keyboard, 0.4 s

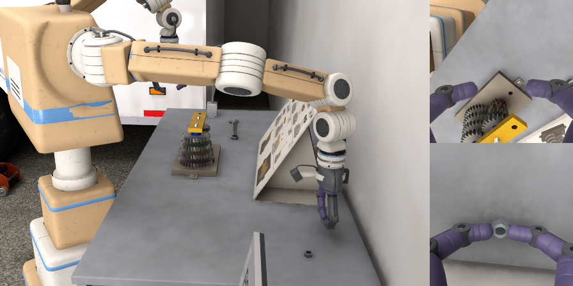R 254 541 897, 1 100 0, -3 0 100, 13, tips 0 -16 129, 0 13 130. L -142 382 1454, 0 100 -1, 75 1 66, 48, tips 0 33 130, 0 -32 131. Base. Camera 562, 0 36 93, 100 -1 0

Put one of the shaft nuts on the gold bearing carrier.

R> a33 r28 w26 q23 x13 L> x1
